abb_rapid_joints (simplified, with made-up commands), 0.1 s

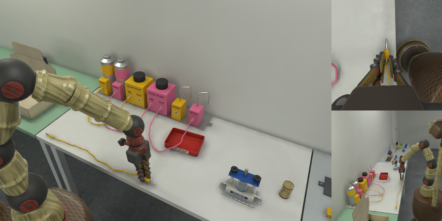R joints 34 -6 27 119 -6 38 62, 365 -246 34, 1 -9 -100, -100 2 -1, 12. Torso joints 45. Base. Camera -202 -669 954, 68 38 -63, 48 -88 0
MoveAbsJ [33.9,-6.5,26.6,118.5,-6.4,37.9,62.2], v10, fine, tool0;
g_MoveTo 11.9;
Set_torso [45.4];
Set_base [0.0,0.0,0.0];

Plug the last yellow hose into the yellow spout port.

MoveAbsJ [33.4,-10.4,24.8,119.6,-4.9,38.1,58.1], v300, fine, tool0;
g_MoveTo 0.0;
